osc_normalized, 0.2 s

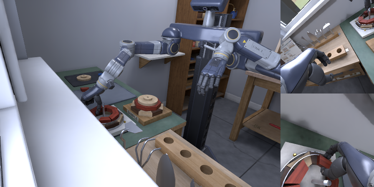R 707 -212 80, 0 0 -100, 82 -57 0, 33, tips 15 23 124, 23 71 125, 8 71 126, -10 41 58, -22 41 53. L 412 192 235, 0 0 -100, -100 0 0, 30, tips 15 -24 124, 24 -69 125, 7 -70 125, -10 -40 66, -22 -39 59. Base. Camera 1125 443 533, -69 -59 -42, -66 75 4

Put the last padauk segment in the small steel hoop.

[0.000, 0.000, 0.000, 0.000, 0.000, 0.000, 0.32, 0.000, 0.000, 0.000, 0.005, -0.009, 0.000, -0.003, -0.006, 0.000, 0.000, -0.004, 0.028, 0.003, -0.003, 0.017, 0.000, 0.000, 0.000, 0.000, 0.000, 0.000, 0.37, 0.000, 0.000, 0.000, 0.000, 0.000, 0.000, 0.000, 0.000, 0.000, 0.000, 0.000, 0.000, 0.000, 0.000, 0.000, 0.000, 0.000, 0.000]
